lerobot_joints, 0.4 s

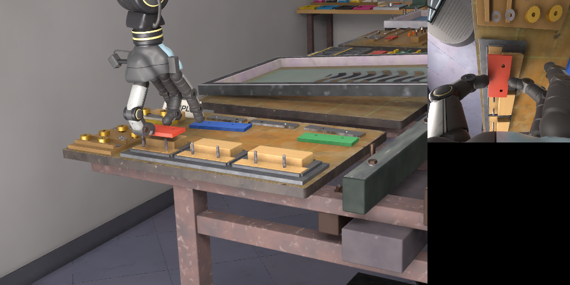R joints -1 22 13 136 -10 19 -20, 497 111 57, 4 4 -100, 74 67 6, 36, tips 0 -31 158, 30 100 174, 0 28 160, -30 100 174. Torso joints 589. Base. Camera 295 -1281 431, 21 94 -28, 97 -24 -6
{"j1.pos": -1.2, "j2.pos": 22.4, "j3.pos": 13.2, "j4.pos": 136.4, "j5.pos": -9.8, "j6.pos": 18.9, "j7.pos": -19.7, "grip.pos": 23, "thumb_x.pos": 0.0, "thumb_y.pos": -30.9, "thumb_z.pos": 157.9, "index_x.pos": 30.3, "index_y.pos": 100.3, "index_z.pos": 173.6, "middle_x.pos": 0.0, "middle_y.pos": 28.0, "middle_z.pos": 160.0, "ring_x.pos": -30.3, "ring_y.pos": 100.2, "ring_z.pos": 173.9, "t1.pos": 588.6, "forward.pos": 0.0, "left.pos": 0.0, "turn_left.pos": 0.0}

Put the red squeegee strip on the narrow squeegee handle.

{"j1.pos": -1.3, "j2.pos": 21.8, "j3.pos": 13.2, "j4.pos": 138.5, "j5.pos": -9.8, "j6.pos": 17.9, "j7.pos": -19.5, "grip.pos": 14, "thumb_x.pos": 0.0, "thumb_y.pos": -27.7, "thumb_z.pos": 156.5, "index_x.pos": 30.3, "index_y.pos": 99.8, "index_z.pos": 173.7, "middle_x.pos": 0.0, "middle_y.pos": 23.2, "middle_z.pos": 158.0, "ring_x.pos": -30.3, "ring_y.pos": 100.5, "ring_z.pos": 173.7, "t1.pos": 588.6, "forward.pos": 0.0, "left.pos": 0.0, "turn_left.pos": 0.0}
